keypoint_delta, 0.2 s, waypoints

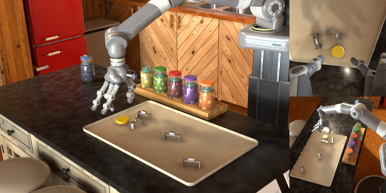R -135 717 1684, 1 100 0, -69 0 -73, 81, tips 0 -53 176, 30 125 157, 0 51 178, -30 124 157. Base. Camera 816, -2 38 92, 100 5 0

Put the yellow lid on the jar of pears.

R499523500500501502494499496t500499500i500500500m500500500r500500500 B500500500
